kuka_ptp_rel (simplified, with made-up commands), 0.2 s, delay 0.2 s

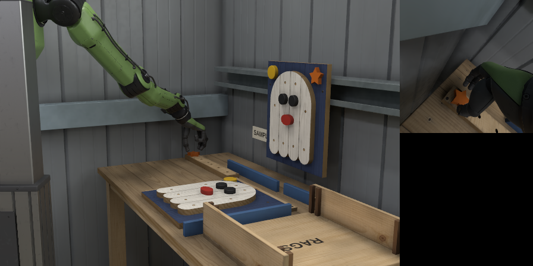R joints 30 30 38 -44 45, 553 -534 53, 0 0 -100, 58 -82 0, 46, tips 15 16 124, 23 77 125, 6 77 126, -10 40 66. Torso joints 900. Base. Camera -1381 -568 486, 98 0 -19, 0 -100 0

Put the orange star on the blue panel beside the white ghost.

PTP_REL {A1 1.03, A2 -0.25, A3 -2.84, A4 2.10, A5 -1.29}
GRIP(46.6)
